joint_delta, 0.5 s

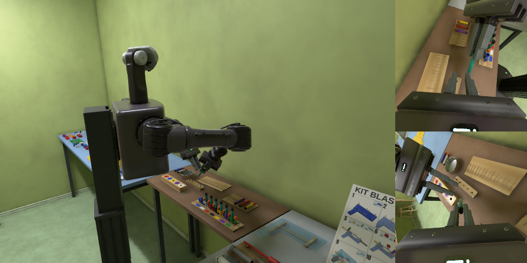R joints 83 2 -105 82 -37 15 118, 387 229 148, -22 63 -75, 75 -38 -54, 10. L joints 80 97 -107 117 -39 18 -132, 384 301 137, 26 -58 -78, -89 -46 5, 19. Torso joints 729. Base. Camera -94 -1100 741, 32 91 -26, 94 -34 -5

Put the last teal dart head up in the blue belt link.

R613421463583295423636499 L565448505487373317928500
